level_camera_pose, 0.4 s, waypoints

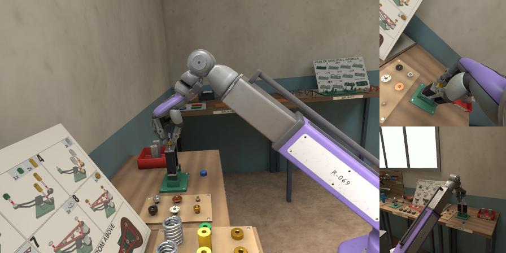R -79 210 649, 0 100 0, -100 0 6, 7, tips 14 36 122, 24 58 122, 6 57 123, -8 29 64, -17 32 56. Base. Camera 1181, -2 26 97, 100 9 0
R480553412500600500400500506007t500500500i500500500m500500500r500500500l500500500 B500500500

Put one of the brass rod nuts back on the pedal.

R480554412500600500400500506000t500510497i499496499m500495498r500500499l501499502
